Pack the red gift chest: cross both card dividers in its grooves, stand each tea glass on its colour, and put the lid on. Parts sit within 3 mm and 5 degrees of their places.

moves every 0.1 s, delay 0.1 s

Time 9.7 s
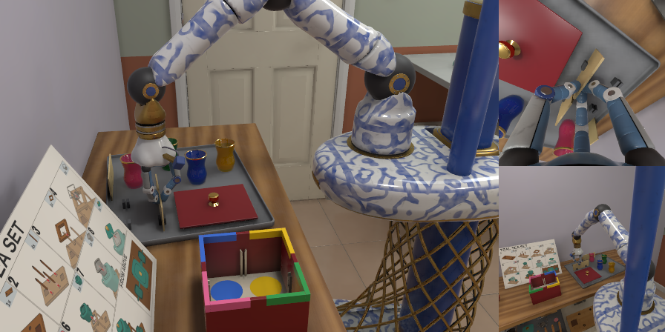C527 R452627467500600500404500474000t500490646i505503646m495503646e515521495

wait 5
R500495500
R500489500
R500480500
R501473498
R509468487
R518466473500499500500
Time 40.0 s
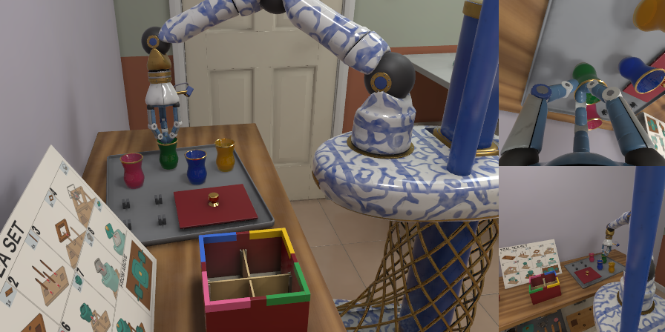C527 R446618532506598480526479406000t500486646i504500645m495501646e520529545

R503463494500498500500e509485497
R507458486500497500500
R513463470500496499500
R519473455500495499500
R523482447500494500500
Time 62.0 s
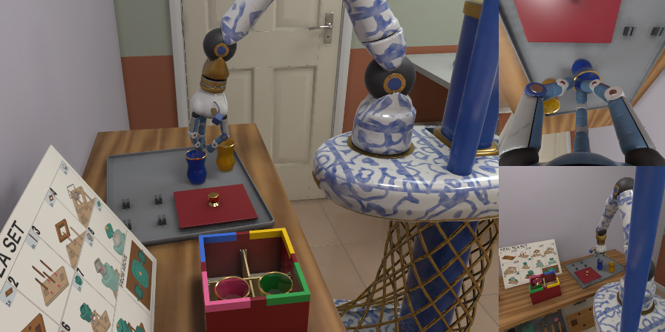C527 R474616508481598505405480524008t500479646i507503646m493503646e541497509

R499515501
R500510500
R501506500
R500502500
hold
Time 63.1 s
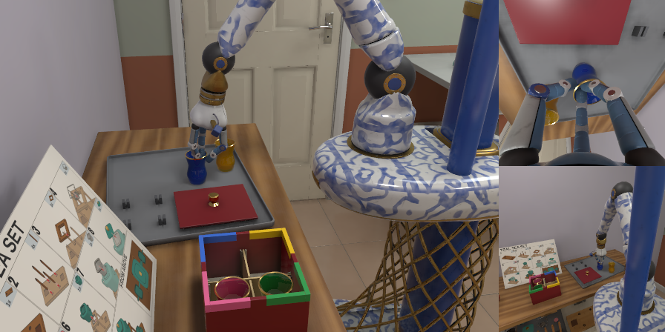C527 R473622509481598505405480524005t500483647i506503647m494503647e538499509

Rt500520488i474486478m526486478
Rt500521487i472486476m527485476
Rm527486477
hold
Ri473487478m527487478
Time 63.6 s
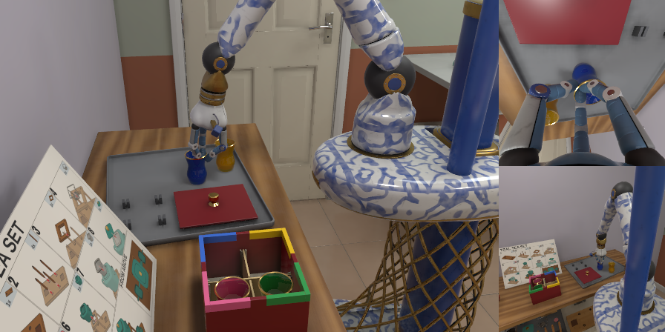C527 R473622509481598505405480524000t500485645i505500645m495500645e538499509

R500499500
R500495500
R500489500
R500478500t500520489
R500470498500501500500
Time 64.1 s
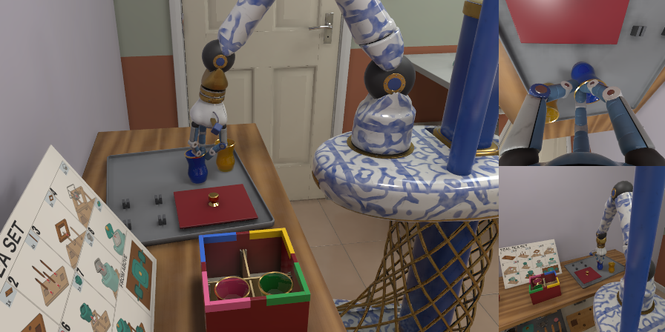C527 R473619509481598505405480524000t500486645i505500645m496500645e541497509

R502463487500502500500
R506460473500503500500
R509464458500504500500
R511470449500506500500
R511476444500507499500
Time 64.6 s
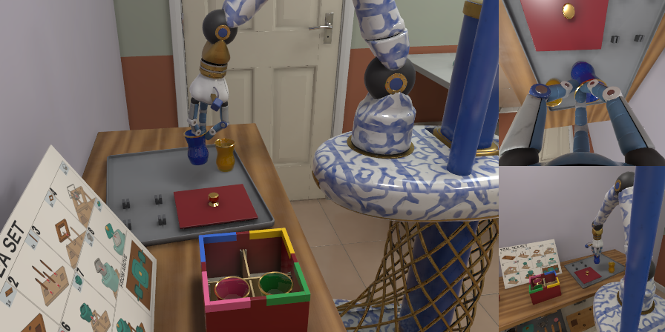C527 R476600496481598506406480528000t500486645i505500645m496500645e554492503

R512479442500507499500
R512483442500507500500
R512486441499508500500
R512489440499508500500
R513493439499508500500
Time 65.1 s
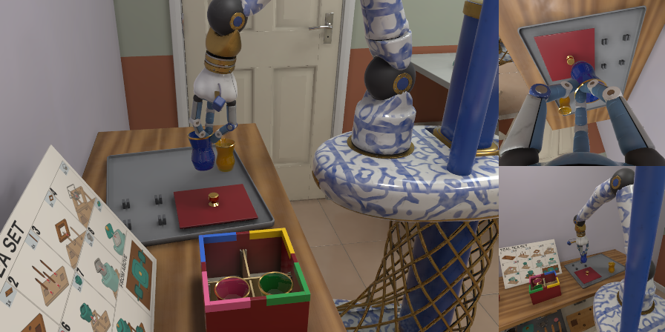C527 R482591466482598509411480541000t500486645i505500645m496500645e556492495

R513497439500508500500
R513499439500508500500
R513502439500508500500
R513505440499508500500
R513507440499507500500e485519469
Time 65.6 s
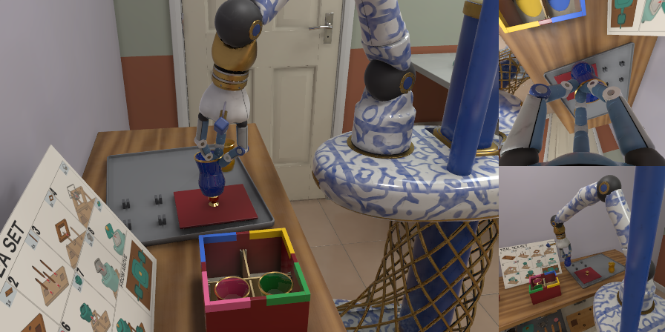C527 R490590434484598512418480554000t500486645i505500645m496500645e549498480

R513508443499506500500
R511508450499505501500
R510507458500503501500
R507505470500502500500
R504503481499501500500
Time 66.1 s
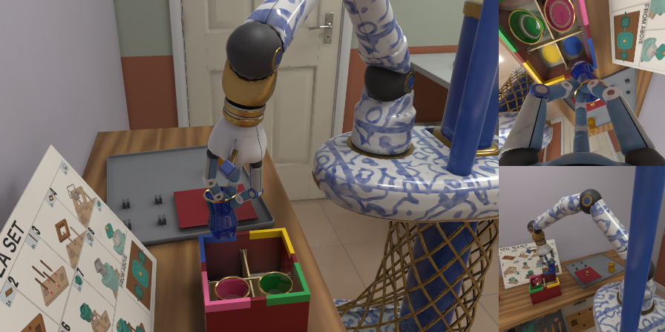C527 R496594408484598514423479561000t500486645i505500645m496500645e544508465

R501501491
hold
R500500500
hold
hold
hold
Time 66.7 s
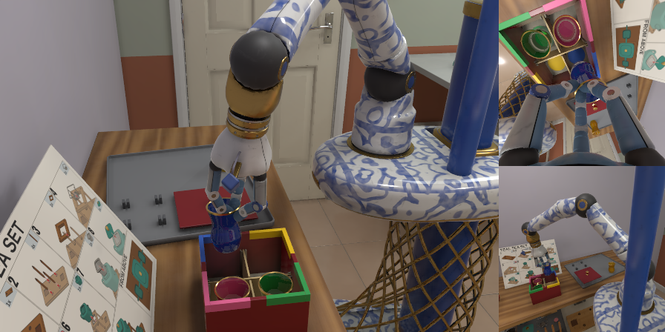C527 R496595405484598513424480562000t500486645i505500645m496500645e544509464

hold
R501506500503500502500
R501513500505500504500
R502522500505501504500
R501527501504500504500
R501531501502500502500
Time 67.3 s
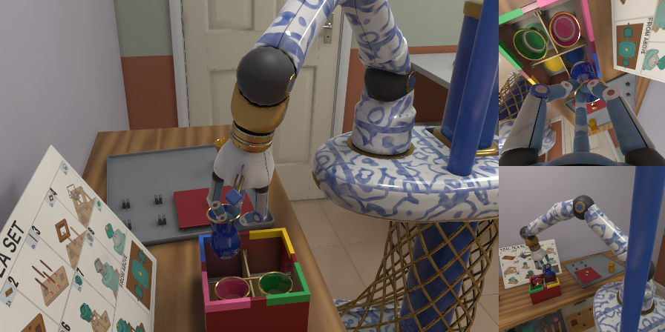C527 R497601405480596519425473561000t500486645i505500645m496500645e545512459

R500532500
R500531500
R500527500
R501520501
R500514501
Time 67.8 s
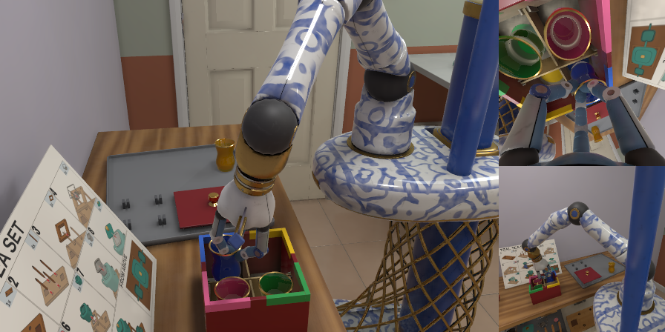C527 R497616405479596520426471560000t500486645i505500645m496500645e543517455

R500510500
R500507500
R500503500
hold
R500500500
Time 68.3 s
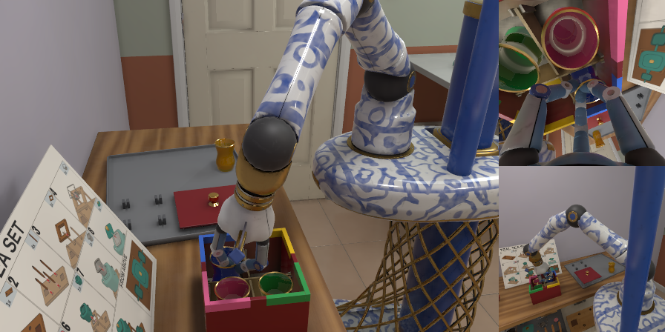C527 R497621405479596520426471560000t500486645i505500645m496500645e542519454

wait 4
Rt500493500i500503500m499503500
Rt500490500
Rt500490499
Rt500495500
Rt500501501
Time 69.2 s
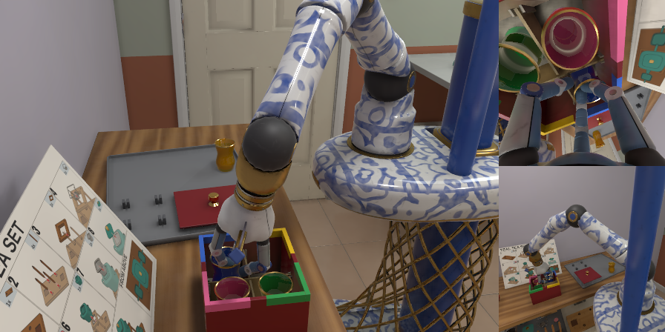C527 R496621405479596520426471560010t500476645i506503646m493504646e542519454

Rt500503502
Rt500503501
Rt500502501
hold
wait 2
R500496500
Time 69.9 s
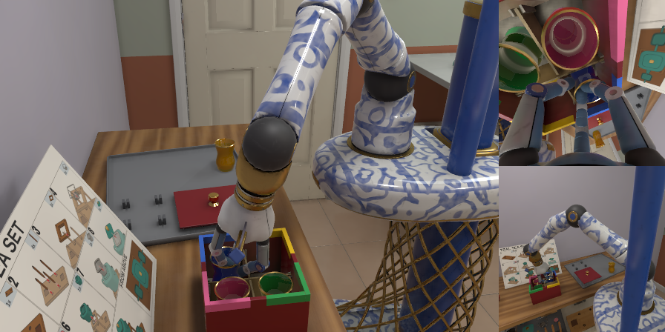C527 R496621405479596520426471560008t500479647i507503646m493504646e542519454

R500491500
R502482499
R503475501
R500472515500503500500
R497475534499507500500e503476527
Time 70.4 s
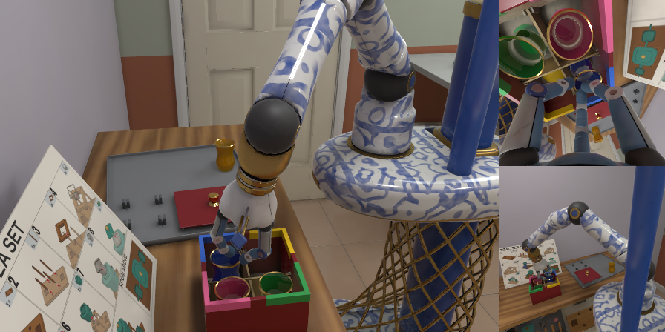C527 R497612407479596520426471561008t500479647i507503646m493504646e544514458

R494485552498511499500
R494494563498514499500
R494500567498516499500
R493502568498518499500
R493503568498519499500
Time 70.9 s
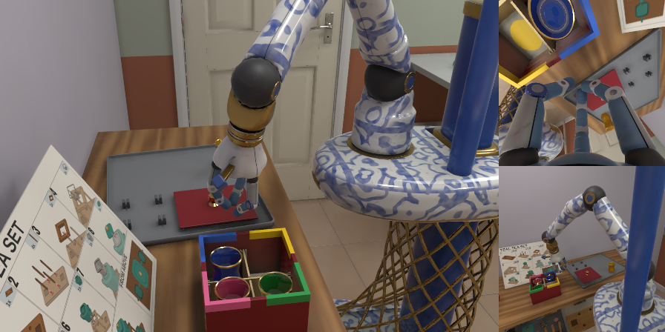C527 R494608438485597520444475579008t500479647i507503646m493504646e547501476

R493503568498520499500
R493503568498520499500
R493504569498521499500
R493504568499520499500
R493503568500520499500
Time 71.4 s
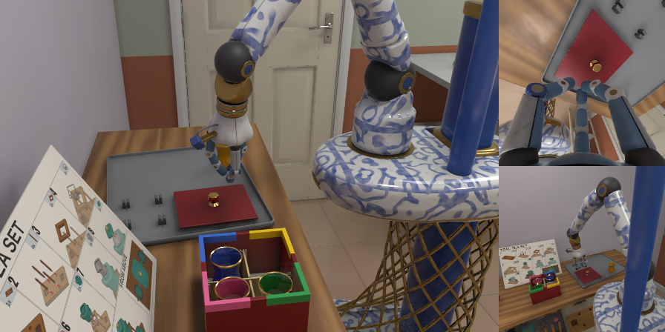C527 R491610470493598520472479594008t500479647i507503646m493504646e549496487

R493503568500519499500
R493503568500518499500
R494503566501517499500
R494503563501515500500
R494503554501511500500
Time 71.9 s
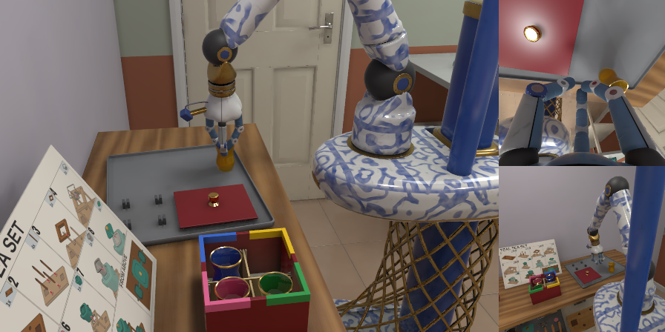C527 R487612508502598520507480598008t500479647i507503646m493504646e545496499

R496502544501508500500
R498501529
R498501518501502500500
R499500508
hold
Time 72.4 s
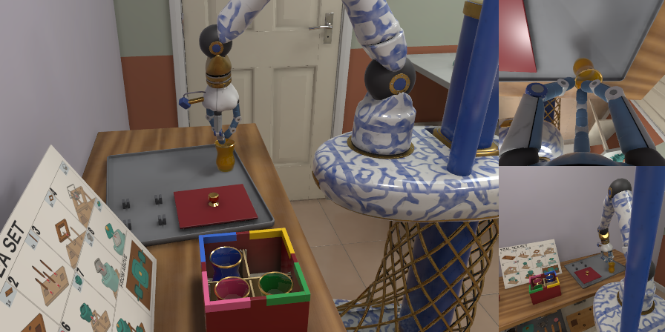C527 R486613522504598520514479597008t500479647i507503646m493504646e542497503

hold
R500500500
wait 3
R500505501
R501512502e493503504
R501517502
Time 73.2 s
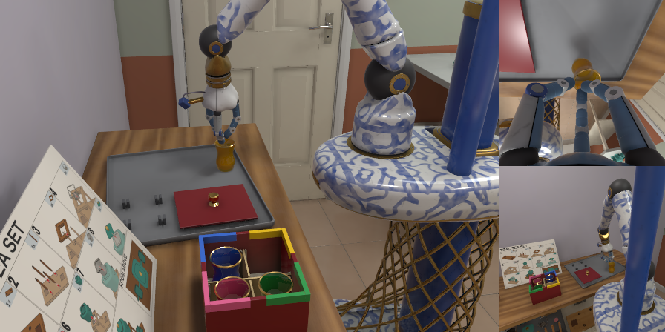C527 R486614523504598521514479597008t500479647i507503646m493504646e541497503

R501517502
R500514501
R500510500
R500505500
hold
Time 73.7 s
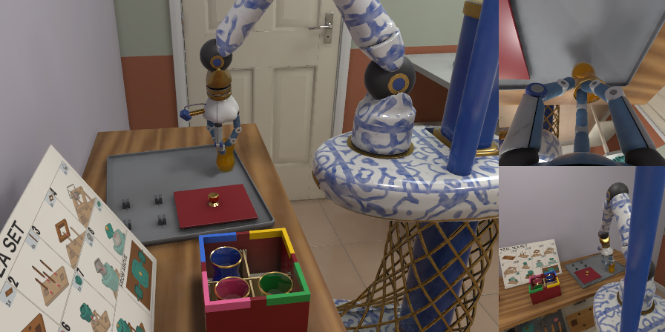C527 R486621523504598521514479597008t500479647i507503646m493504646e537500503

hold
Rt500503500i498500501m501499501
Rt500506500i497499501m503498501
hold
Rt500501500i498499499m502499499
Rt500509495i487493491m512493491
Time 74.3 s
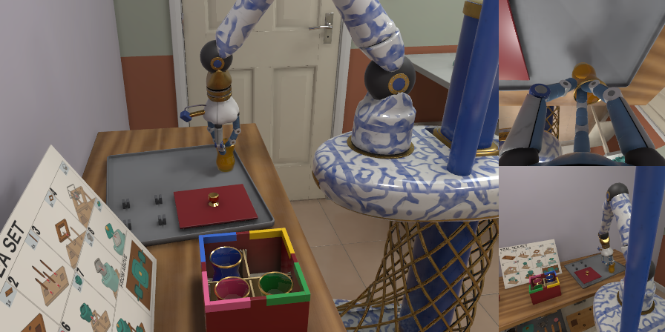C527 R486622523504598521514479597005t500483647i506503648m494504648e537500503

Rt500517490i477487482m522487482
Rt500523486i471484474m528484475
Ri472486476m527486477
hold
hold
